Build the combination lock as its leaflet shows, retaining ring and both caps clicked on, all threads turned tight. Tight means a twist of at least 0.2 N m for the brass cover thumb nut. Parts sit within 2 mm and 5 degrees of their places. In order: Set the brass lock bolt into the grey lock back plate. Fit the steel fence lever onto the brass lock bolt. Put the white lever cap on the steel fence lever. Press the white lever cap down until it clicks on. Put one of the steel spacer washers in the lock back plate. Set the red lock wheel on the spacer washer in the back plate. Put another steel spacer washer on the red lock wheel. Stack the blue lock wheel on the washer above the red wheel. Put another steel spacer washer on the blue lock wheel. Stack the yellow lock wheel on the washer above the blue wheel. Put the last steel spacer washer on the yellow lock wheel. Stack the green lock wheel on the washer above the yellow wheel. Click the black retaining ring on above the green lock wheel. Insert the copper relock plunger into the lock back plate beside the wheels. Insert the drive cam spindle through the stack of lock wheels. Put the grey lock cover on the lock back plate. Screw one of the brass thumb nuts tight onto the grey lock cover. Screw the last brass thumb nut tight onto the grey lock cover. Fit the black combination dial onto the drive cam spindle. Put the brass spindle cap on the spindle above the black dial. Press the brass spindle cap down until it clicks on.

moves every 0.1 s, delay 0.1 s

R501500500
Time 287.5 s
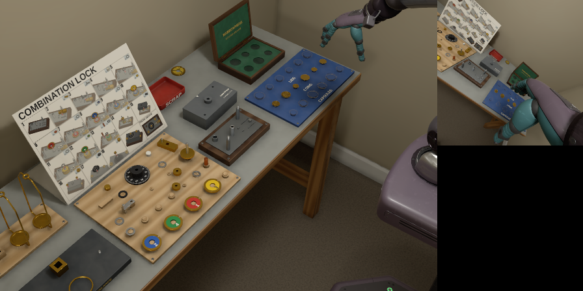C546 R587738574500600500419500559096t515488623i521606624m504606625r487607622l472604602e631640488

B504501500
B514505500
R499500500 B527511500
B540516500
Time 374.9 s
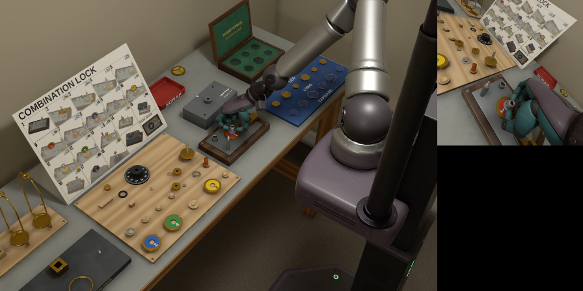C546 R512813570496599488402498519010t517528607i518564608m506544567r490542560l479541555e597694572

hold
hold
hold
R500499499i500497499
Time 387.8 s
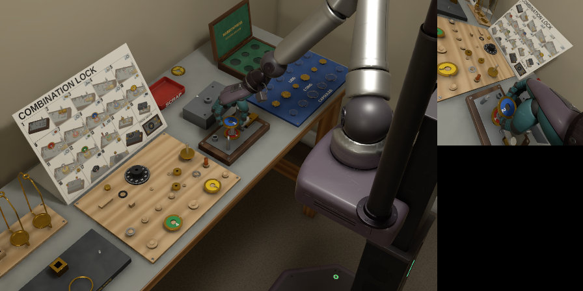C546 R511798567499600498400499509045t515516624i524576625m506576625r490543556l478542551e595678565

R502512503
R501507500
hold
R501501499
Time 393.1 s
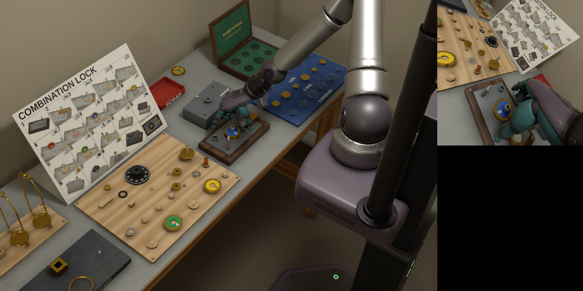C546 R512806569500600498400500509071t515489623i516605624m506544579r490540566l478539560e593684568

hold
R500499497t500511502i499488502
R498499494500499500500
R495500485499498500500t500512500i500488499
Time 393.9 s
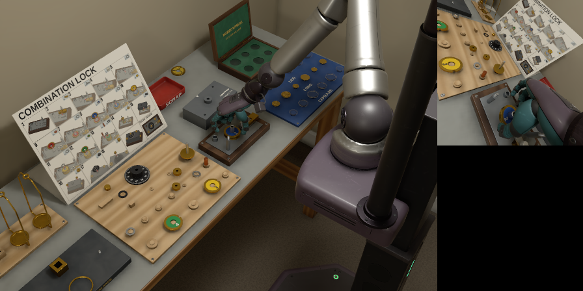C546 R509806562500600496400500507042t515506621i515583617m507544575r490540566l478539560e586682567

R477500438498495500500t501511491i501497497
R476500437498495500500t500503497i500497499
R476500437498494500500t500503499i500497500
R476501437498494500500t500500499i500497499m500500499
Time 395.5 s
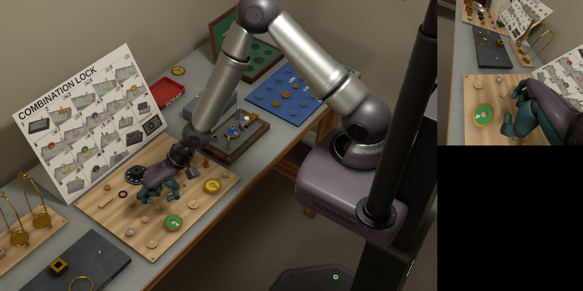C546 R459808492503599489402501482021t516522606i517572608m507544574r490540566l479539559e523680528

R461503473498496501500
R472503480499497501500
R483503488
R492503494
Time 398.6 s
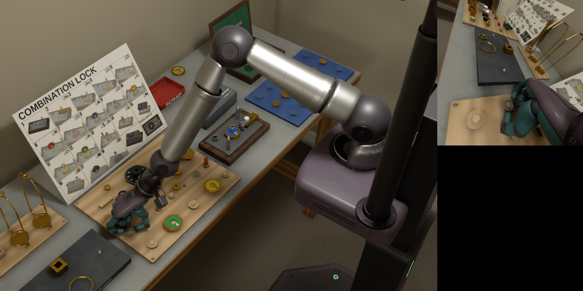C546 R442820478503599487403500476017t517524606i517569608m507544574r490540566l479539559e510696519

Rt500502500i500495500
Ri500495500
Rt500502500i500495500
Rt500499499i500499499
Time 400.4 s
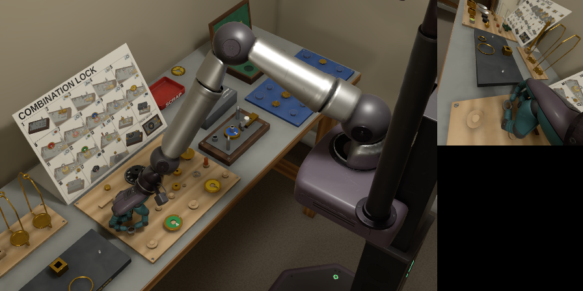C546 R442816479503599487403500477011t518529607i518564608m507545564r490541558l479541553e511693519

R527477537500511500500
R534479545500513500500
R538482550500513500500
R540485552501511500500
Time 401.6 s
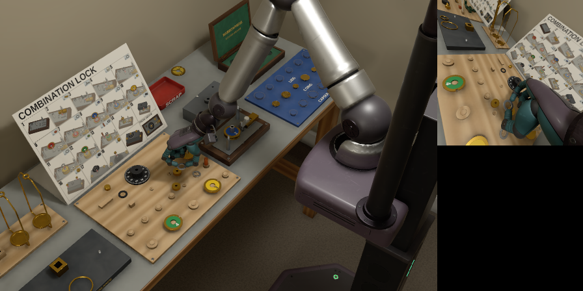C546 R477803526499599487400500506011t518529607i518564608m507545564r490542557l478542552e544675548

R544495553500504500500
R544495553500504500500
R544494552500505500500
R544494552500505500500
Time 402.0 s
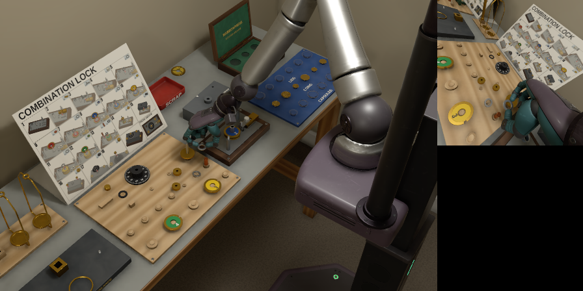C546 R491801543499599487401500511011t518529607i518564608m507545564r490542557l478542552e565676560

R543495550500505500500
R540498548500504500500
R534502540500504500500
R527507531
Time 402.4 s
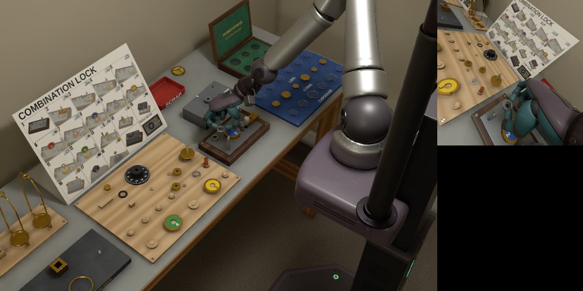C546 R505800561498599488401500516011t518529607i518564608m507545564r490542557l478542552e588680566

R517512520500502500500
R510515511
R504513505
R502510501
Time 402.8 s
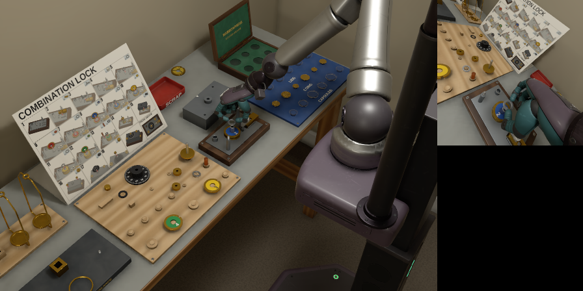C546 R512803569498599487402500519011t518529607i518564608m507545564r490542557l478542552e599686569

hold
hold
hold
hold
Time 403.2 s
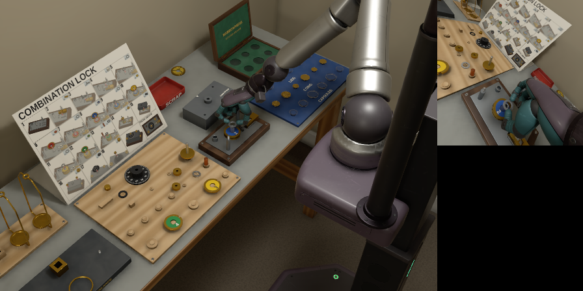C546 R512806570498599487402500519011t518529607i518564608m507545564r490542557l478542552e598688570

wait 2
R500500498
R499500498
hold
R500499499
hold
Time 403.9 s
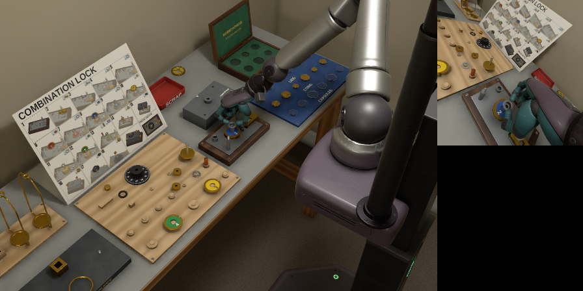C546 R512806570498599487402500519011t518529607i518564608m507545564r490542557l478542552e598688570

hold
R501500499500500501500
hold
R501502499501500502500
R500503499
R500507499
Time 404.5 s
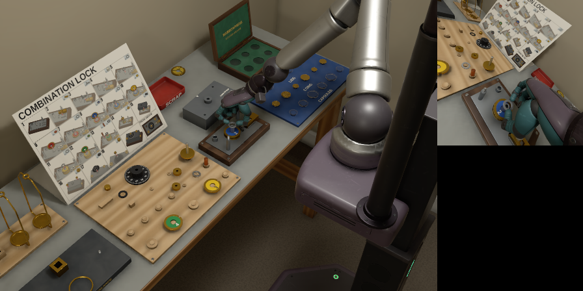C546 R512806570497599487402499519011t518529607i518564608m507545564r490542557l478542552e599689570

R500509499
R501513499
R501514499
R500513499
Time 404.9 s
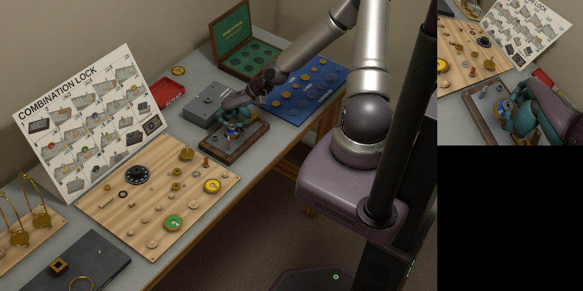C546 R512809570496599488402498519011t518529606i518564608m507545564r490542557l478542552e598691571

R500507500
hold
hold
hold
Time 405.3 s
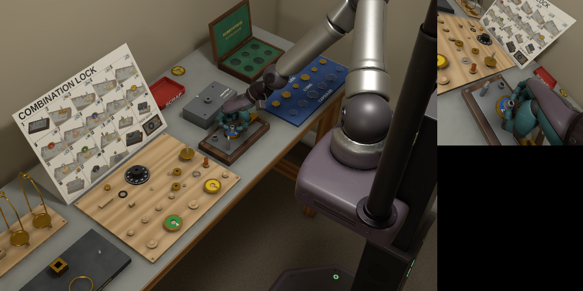C546 R512812570496599488402498519011t518529607i518564608m507545564r490542557l478542552e597694572

hold
Rt499501499i500497499
Rt499500500i500499500
Rt500498500i500502500
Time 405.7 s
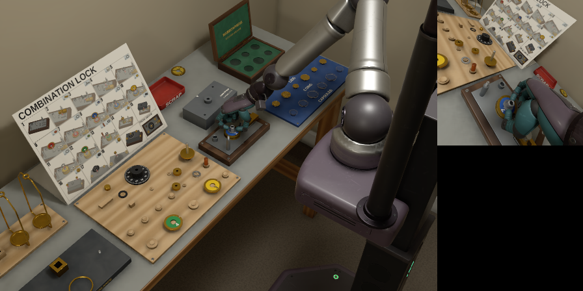C546 R512812570496599488402498519011t517529607i518564609m507545564r490542557l478542552e597694572

Rt500495501i500505500
Rt500497500m500500502r500499501l500499501
Rm500499505r500500502l500498504
Ri499501499m500499507r500498506l500499503
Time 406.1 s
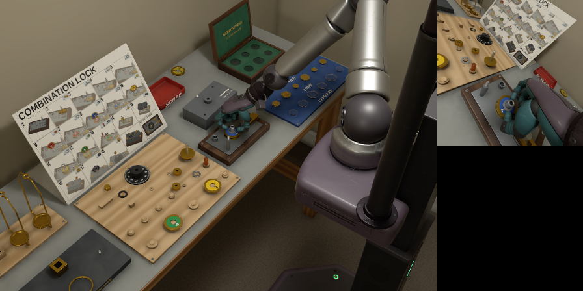C546 R512812570496599488402498519017t517525607i518569609m507545565r490542558l478541553e597694572

Rl500500503
R501498499m500500504r500500504l500500503
R501495499m500500503r500500502l501500502
R500491499r500500502l501500502
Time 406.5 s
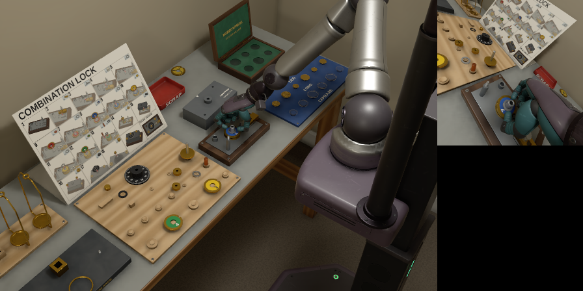C546 R512812570496599488402498519016t517525607i517569608m507544573r490541564l478540557e597694572

R500486499i500499500r500500502
R500485499
R500486499r500500501l500499501
R501490499
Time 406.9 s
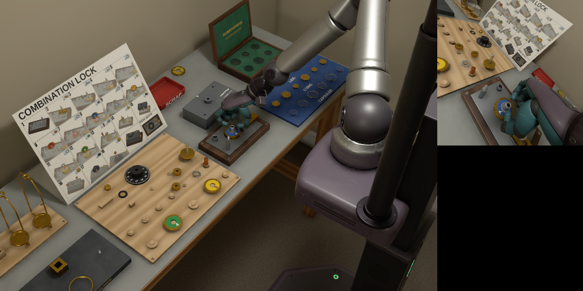C546 R512808570496599488402498519016t517525607i517568608m507544574r490541566l479540559e598691571

hold
R501497499
hold
hold
Rt500500501i500502502m499500501
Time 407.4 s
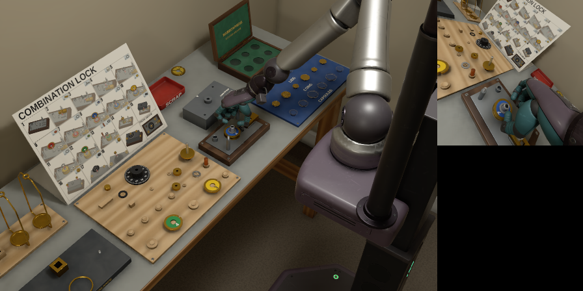C546 R512806570496599488402498519016t517525607i517568608m507544574r490540566l478539559e599689570

Rt501494509i500509511m499501512
Rt500481516i500523517m498510532
Rt501471515i504530513m499539546
Rt498471506i506522504m501559535
Rt498483500i506509499m502543515
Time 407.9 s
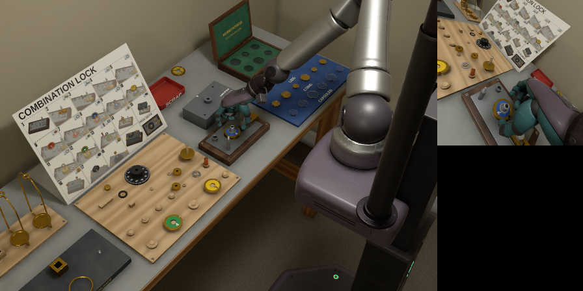C546 R512806570496599488402498519054t518506623i518594626m504556610r490540566l478539559e599689570

Rt498493499i503504499m502524501
Rt499497499m500510499
Rm500506500
hold
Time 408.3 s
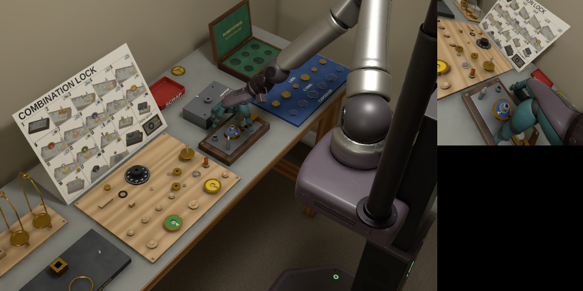C546 R512806570496599488402498519096t515489623i523604625m506604625r490540566l478539559e599689570

R500499498t500514502i500490501m500488501
R499498495500501500500t500518502i500488501m500488500
R497496488501502500500t500515501i500488500m500489500
R494494479501504499500t500504500i501490500m500489500
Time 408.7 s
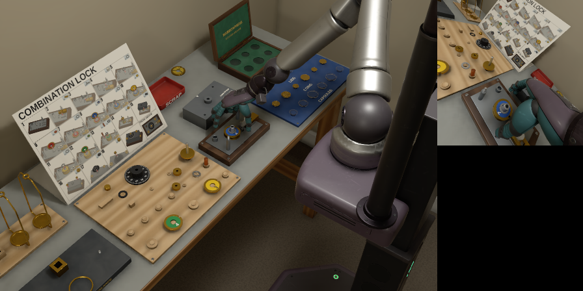C546 R512806569496599488402498520081t515500625i523596626m506596626r490540566l478539559e599689570

R491492468502506499500t500503500i501496500m500495500
R488489457502508498500i500496500m500495500e436457473
R486488449503510498500t500506500i499500500m500500499r500500499e426457464
R484490444504511497500t500501500i500499500m500498500r500499500e420462457
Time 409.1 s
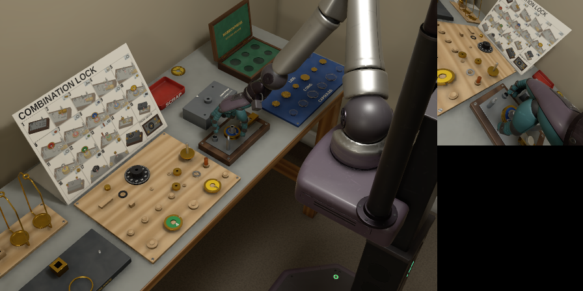C546 R509804560496599490403499525066t515507625i524587626m506588625r490540566l478539559e585678565

R484494442504512497500t500502500i500499500m500498500r500500499e420471454
R484499442505512497500t500499500m500499501r500500501
R485504443505512498500
R486509445504511498500
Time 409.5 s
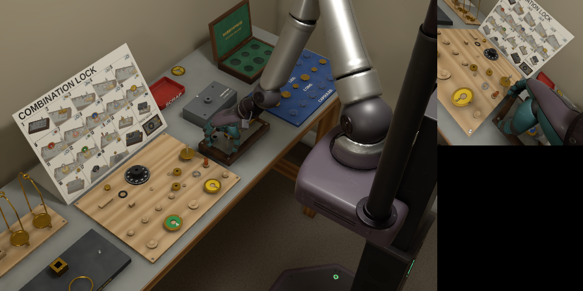C546 R504802542498600494407500538062t515509625i524586626m506586625r490540566l478539559e559668550

R488512450504510498500
R491513459503508498500r500500499
R493511469503506499500
R496509480
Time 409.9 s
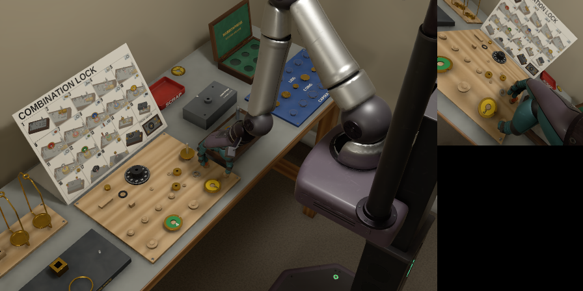C546 R499805525499600499413500549063t515508625i524586626m506586626r490540566l478539559e538670537

R498506489501502500500
hold
hold
hold
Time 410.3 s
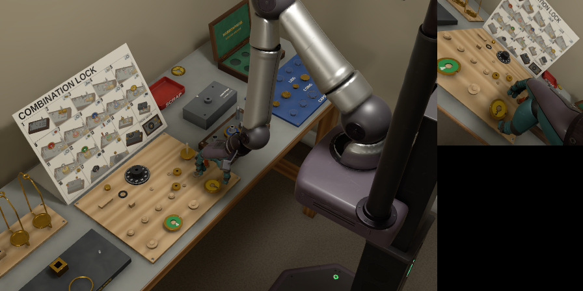C546 R498808520500600500414500552063t515508625i524586626m506586626r490540566l478539559e532673533

hold
hold
hold
R502499501
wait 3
R501503499
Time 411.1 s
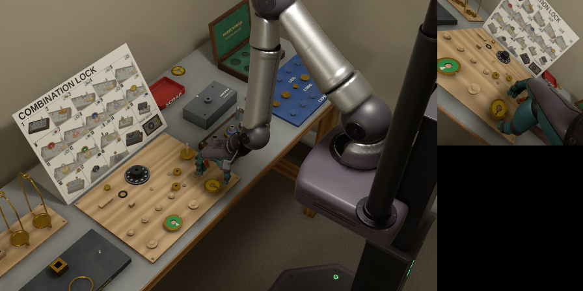C546 R498808520500600500414500552063t515508625i524586626m506586626r490540566l478539559e532673533

R500507498
R499512497
R498516496
R499517496
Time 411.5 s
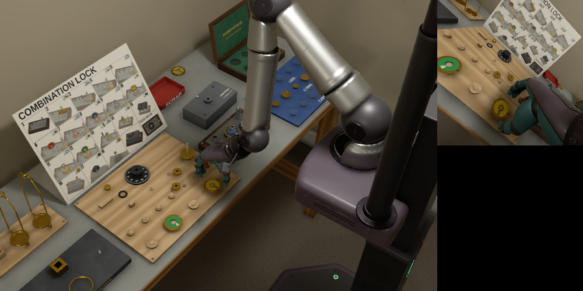C546 R498811519500600500414500552063t515508625i524586626m506586626r490540566l478539559e530675534

R499516497
R500512498
R501508500
hold
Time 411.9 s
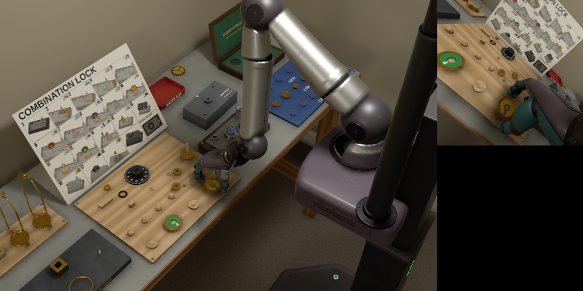C546 R497816518500600500414500552063t515508625i524586626m506586626r490540566l478539559e526681535

hold
R501500500
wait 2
Rt500504500i500496500m500495500
hold
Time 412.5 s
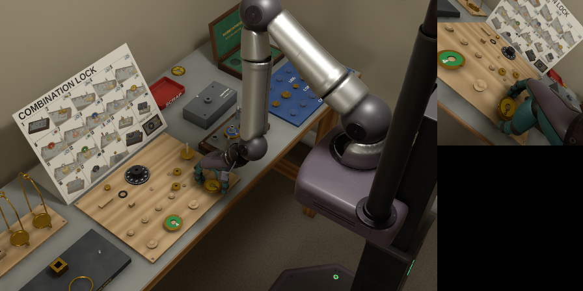C546 R497817518500600500414500552062t515508625i524586626m506586626r490540566l478539559e525682535

Ri500496500m500494500
Rt499504500i500495500m500494500
Ri500495500m500494500
Rt500503500i500495500m500494499
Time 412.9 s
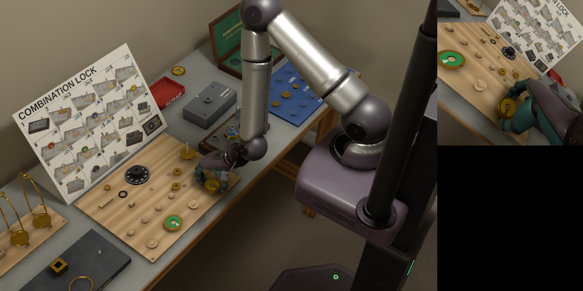C546 R497817518500600500414500552050t515513625i524579626m506578626r490540566l478539559e525682535

Rt500499500i500495500m500499499
Ri500494500
Rt500504499i500498499m500497499
Rt501512499i500496499m500493499r500501498l501500498
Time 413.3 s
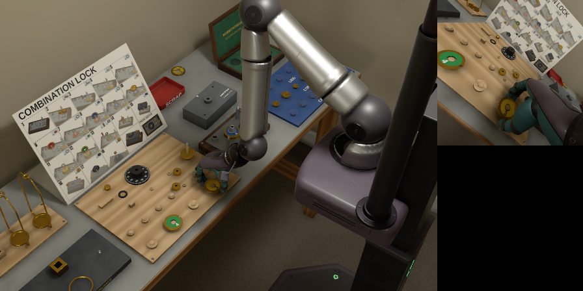C546 R497817518500600500414500552049t515512625i524575626m506577625r490540566l478539559e525682535

Rt501518497i499493498m500491498r500500497
Rt501518498i499492499m500491498r500500497l501501497
Rt501518497i499490498m500490497r500500497
Rr500500497l501501498
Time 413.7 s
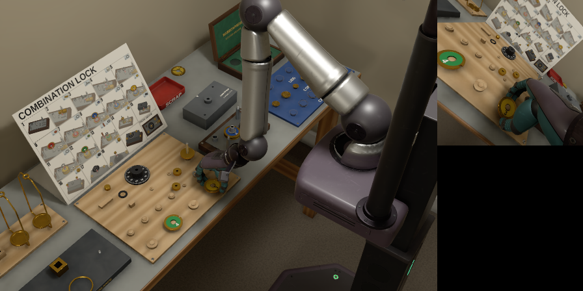C546 R497817518500600500414500552045t515515624i524575625m506575625r490540563l479540556e525682536

Rr500500497l500500498
Ri499491499m500490498r500500497l500500498
hold
Rr500501497l500501498
hold
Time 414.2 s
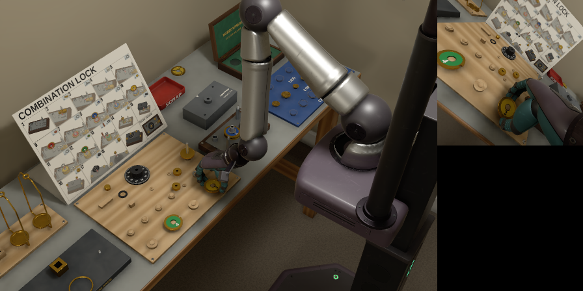C546 R497817518500600500414500552045t515515624i524575625m506575625r490540559l479540554e525682536

R501497501
R502493503r500501499l500501499e507493502
R504486509e514485503
R507480517e522477504
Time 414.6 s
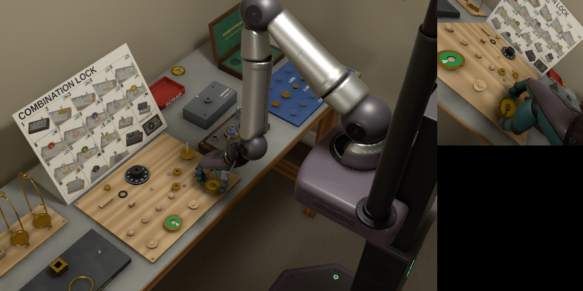C546 R497816518500600500414500552045t515515624i524575625m506575626r490541557l478541552e526682536

R510473528500500499500r499501499e533468505
R513468538
R515465547
R517466552
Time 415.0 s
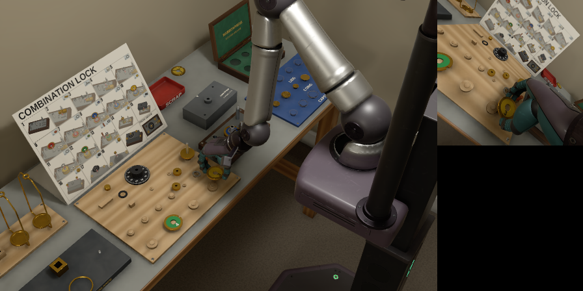C546 R499808526500600500414500552045t515515624i524575625m506575626r490542556l478542551e536672537

R518469556501500499500
R519473558
R520479560501501499500
R520484560
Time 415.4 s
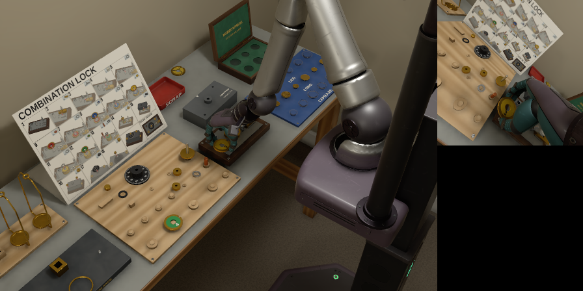C546 R504798544501600501414501552045t515515624i524575625m506575626r490542556l478542551e553661539

R518491555
R515498547
R511508533501500499500
R508515522
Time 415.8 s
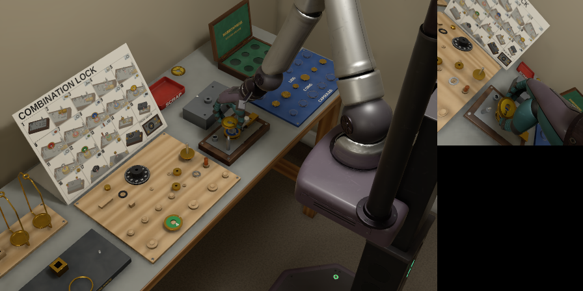C546 R510794563502600501415501552045t515515624i524575625m506575626r490542556l478542551e565660544

R504520511
R502520505
R501516500
R501511499
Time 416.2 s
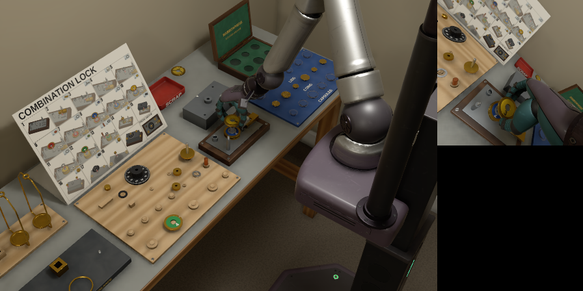C546 R512800569503600502415502552045t515515624i524575625m506575626r490542556l478542551e566665550

R501506499
hold
hold
hold
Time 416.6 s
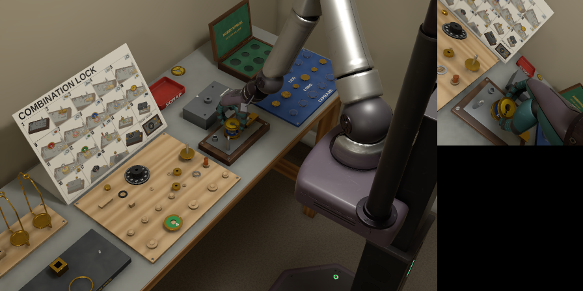C546 R512803569503600502415501552045t515515624i524575625m506575626r490542556l478542551e564668553

R501500500500500501500
hold
R501502500
R501503499500500501500
R500507499
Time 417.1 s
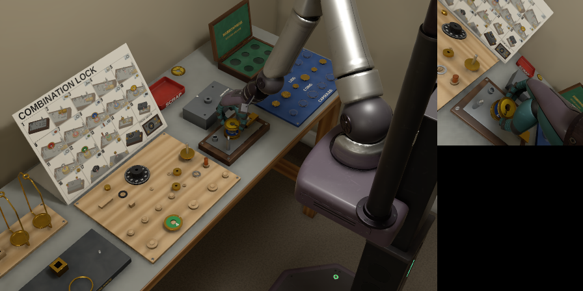C546 R512803569502600502415501552045t515515624i524575625m506575626r490542556l478542551e565668553

R500509499e501511510
R501511499e500512510
R501511499
R501509499
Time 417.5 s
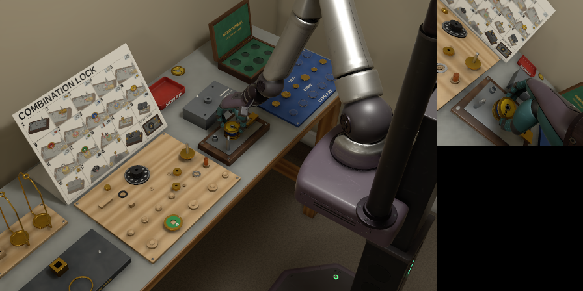C546 R512806569502600502415500552045t515515624i524575625m506575626r490542556l478542551e565671556

hold
R501502500
hold
hold
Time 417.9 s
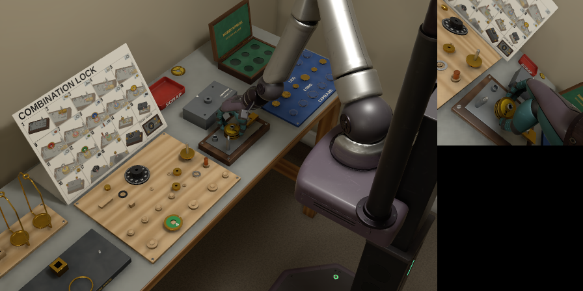C546 R512809569501600502415500552045t515515624i524575625m506575626r490542556l478542551e564674558

hold
Rt501509499i499495499m500495498
Rt499500500i500499500m500499500
Rt500498500i500502500m500502500
Rt500496500i500504500m500504500
Rt500496500i500505500m500505500
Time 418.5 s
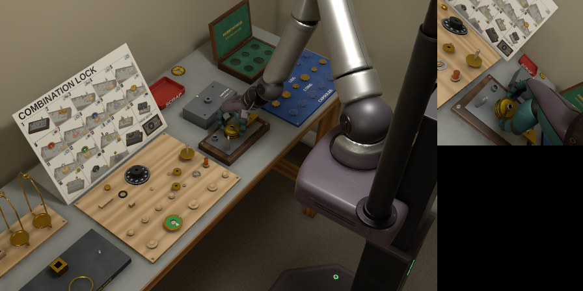C546 R512809569501600502415500552048t515513624i524576626m506576626r490542556l478542551e564674558

Rt500498500i500505500m500505500r500500501l500500501
R500500499t500501500r500500503l501498503
Rr500499503l501497504
R500497499r500498506l500499504
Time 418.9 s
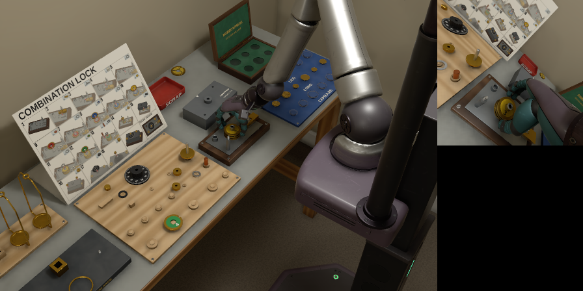C546 R512809569501600502415500552057t515510624i524582625m506582626r490542557l478541553e564674558

R501492499r500499505l500500503
R501488499l500500503
R501485500r500500502
R501487500r500500502
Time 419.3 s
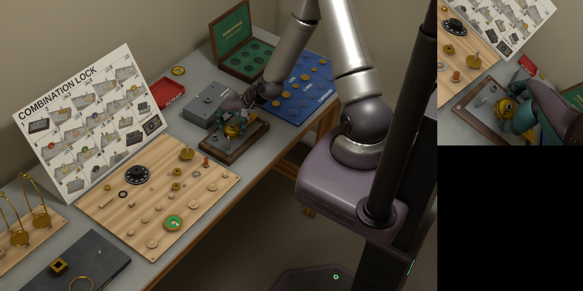C546 R512807569501600502415500552056t515511624i524582625m506582626r490541563l478540557e565672557

Rl501500501
Rr500500502l501500501
hold
hold
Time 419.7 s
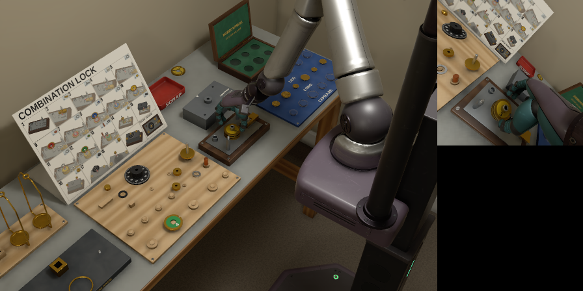C546 R512804569501600502415500552056t515511624i524582625m506582626r490541566l479539559e566669555

Ri499501500m500499500
Rt500495501i498507501m499489495
Rt500486501i495515501m499470479
Rt500481499i495518499m500466461
Rt500483498i494515497m500477458
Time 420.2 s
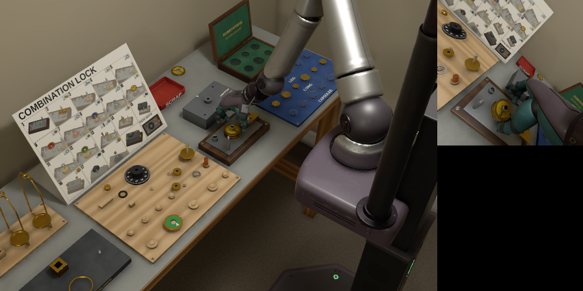C546 R512804569501600502415500552060t515501626i521595627m505558610r490541566l479539559e566669555

Rm501492477
Ri497503499m501497492
Rm500500496
hold
